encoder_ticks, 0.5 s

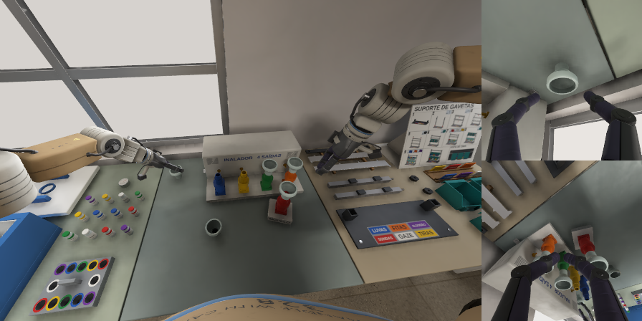R joints 123 49 -123 108 -64 17 5, 411 -308 221, 13 18 -98, -81 59 0, 5, tips 0 -11 146, 0 10 147. L joints 81 25 -103 52 -39 8 -5, 614 228 78, 43 -32 -85, 59 81 0, 71, tips 0 44 146, 0 -44 146. Torso joints 559. Base. Head -7 45. Camera 100 -10 610, 69 -8 -72, -12 -99 0
3450,2606,654,3276,1321,2240,2103,5,0,-11,146,0,10,147,2972,2331,871,2635,1608,2134,1995,71,0,44,146,0,-44,146,559,0,0,2048,1969,2565

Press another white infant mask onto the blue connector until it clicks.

3450,2606,654,3276,1321,2240,2103,4,0,-11,146,0,10,146,2946,2316,866,2595,1630,2146,1980,71,0,44,146,0,-43,146,559,0,0,2048,1968,2565
